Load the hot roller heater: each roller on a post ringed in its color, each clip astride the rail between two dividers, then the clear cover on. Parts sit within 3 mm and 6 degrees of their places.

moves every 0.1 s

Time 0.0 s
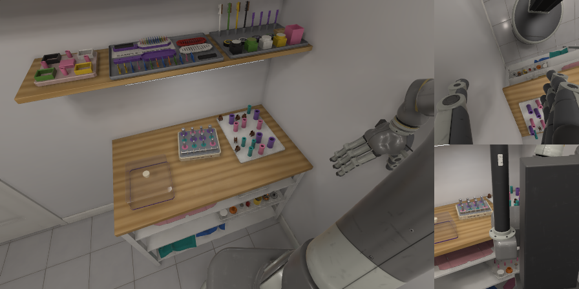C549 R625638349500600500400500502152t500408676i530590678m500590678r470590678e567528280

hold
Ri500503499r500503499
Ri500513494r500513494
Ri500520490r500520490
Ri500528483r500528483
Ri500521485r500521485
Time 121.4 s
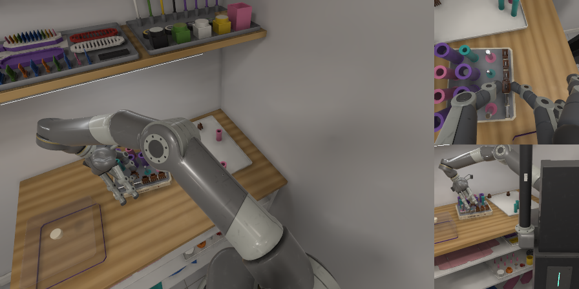C549 R414662356546588512528499404014t500479676i530619661m500517679r470616664e474578321

R498514499e500503503
R500506500500499500500
hold
hold
R501500501
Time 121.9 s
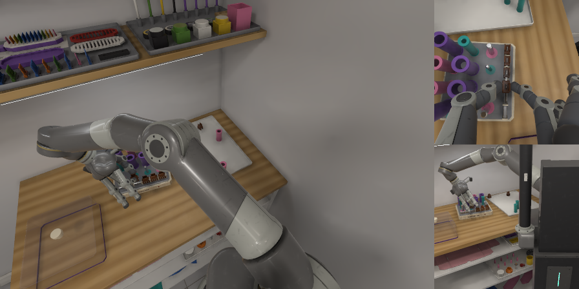C549 R414666356545588514532499405014t500479676i530619661m500517679r470616664e474579321

hold
hold
hold
R501503499500501500500
R501506499
R501507500500501500500
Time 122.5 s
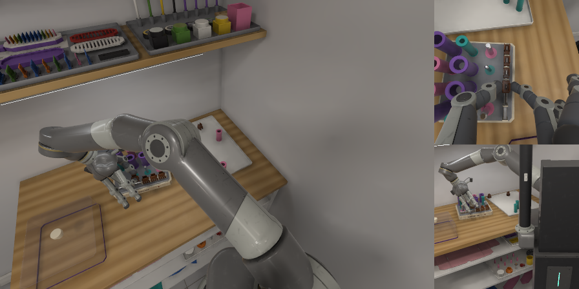C549 R414667356545588513531499405014t500479676i530619661m500517679r470616664e474579321

R501506500
R501505500
R500506500
R500507500
R500508500
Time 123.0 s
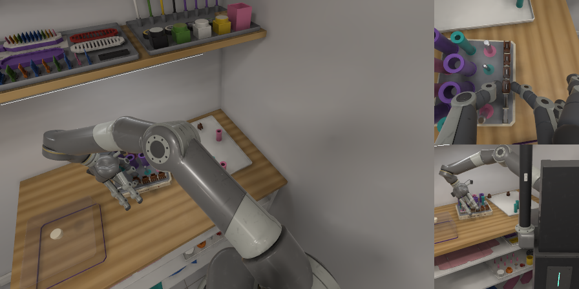C549 R414671356545588513530498405014t500479676i530619661m500517679r470616664e474581322

R500507500
R500505500
hold
hold
hold
Rt500501500m500498499r500503498
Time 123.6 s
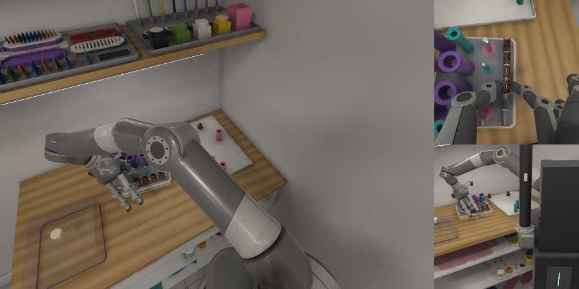C549 R414673356545588513530499405014t500480676i530619661m500517679r470616664e474582322

Rt500499500m500499500r500501500
Rt500498500m500502500
Rt500497500m500503500
Rt500496500m500503500
R500500500
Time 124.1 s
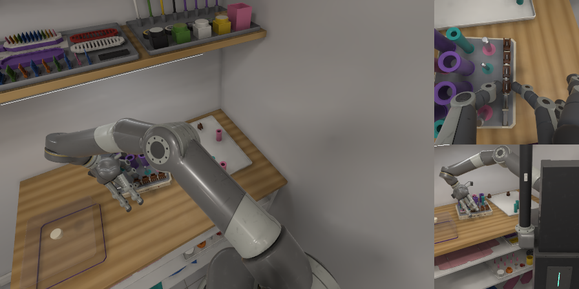C549 R414673356545588513530499405017t500479675i530619661m500520679r470616665e474582322

Rt500496501
Rt500496501m500501500
Rt500495501
R500501500
R501495501t500495501
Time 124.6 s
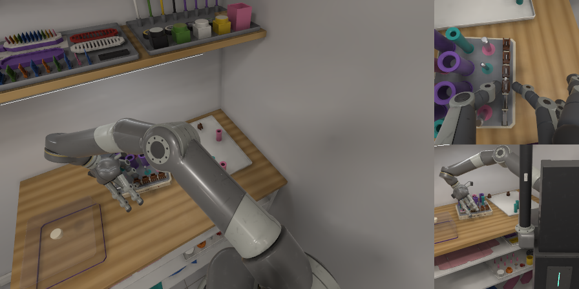C549 R414673355545588513530499405021t500477675i530619661m500521679r470616665e474582322

R502485504499501501500t500495501
R508476512499504503500t500496500i500502499m500503499r500504497
R516471523499507505500t500499500i500504497r500506495
R523474534498511507500t500501500i500504497r500506495e529488518
R527483541498513508500t500502500m500501500r500505495e533494523
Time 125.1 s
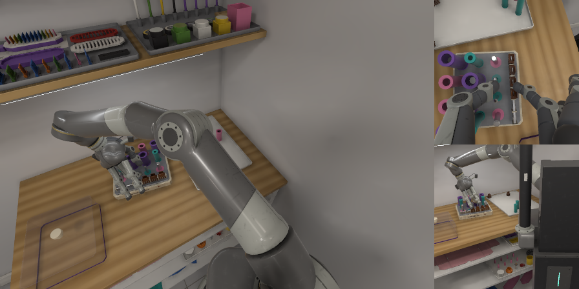C549 R420661365540592507520499402028t500473676i530623659m500524678r470621661e483575326

R529491544498514509500r500504497
R530495543498514509500i500501499r500503497
R530498544499514509500
R530499544500514510500
R530500543501514510500
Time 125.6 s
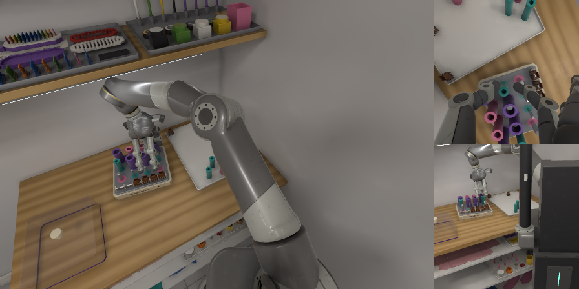C549 R436659389524597496494498400026t500474676i530624657m500524678r470624657e501574337

R530499543502514509500
R529499543502514509500e531507515
R530500543502514510500
R531500544503514509500
R530500543504514509500
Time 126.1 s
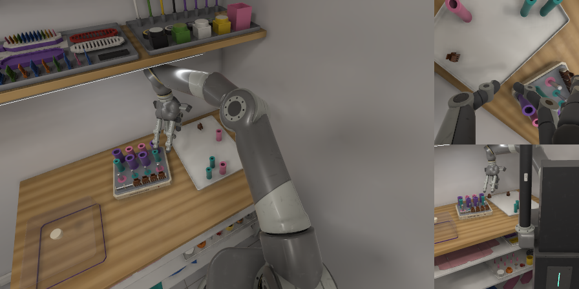C549 R452659413505600496467498406026t500474676i530624657m500524678r470625657e516578345

R529500542504514509500
R530500543505514509500
R529502543505514508500
R529505541505513508500
R527510538506512507500e521516508
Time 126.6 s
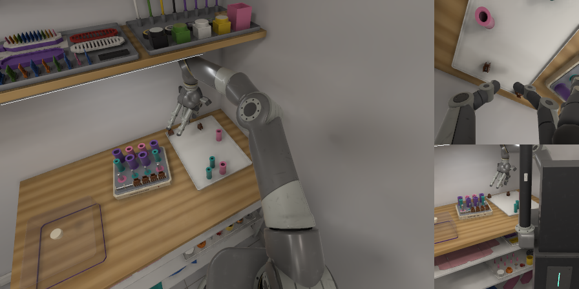C549 R468660437489599504443498418026t500474676i530624657m500524678r470625657e528584350

R523514533506511506500
R515516523504508505500
R508516513503504503500
R503512505
hold
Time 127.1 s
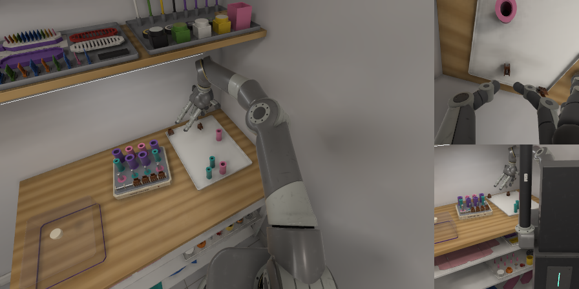C549 R476667448483598512434498425026t500474676i530624657m500524678r470625657e533591352

hold
hold
R500500500500501500500
hold
hold
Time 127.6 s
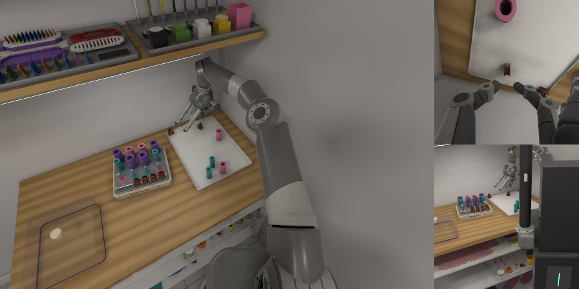C549 R476668448483598513433498426026t500474676i530624657m500524678r470625657e534591352

hold
R499510499500501500500
R499521499500502500500
R499527500
R500526500t500504500m500496500
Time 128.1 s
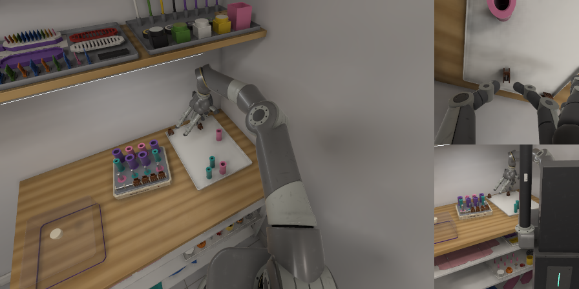C549 R475677448483598513432498427026t500474676i530624657m500524678r470625657e534594353

R500519500t500505500m500495500
R500511501t500505500m500495500
R500505500t500505500m500495500
Rt500505500m500495500
Rt500502500m500495500
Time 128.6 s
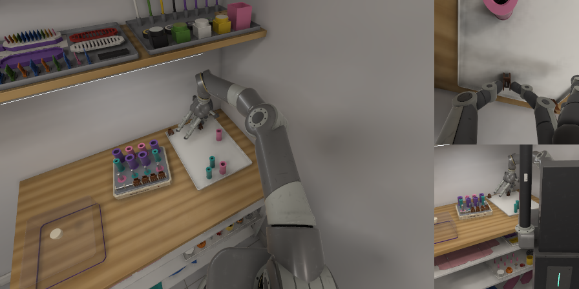C549 R475681448483598513432498427014t500481676i530624657m500518679r470625657e534596354

R500498500i500499501m500498499r500499501
R500489500i500497503r500497503
R500477500t500501499i500496503r500496504
R501463499i500496503r500496503
R500456497500499500500r500499501
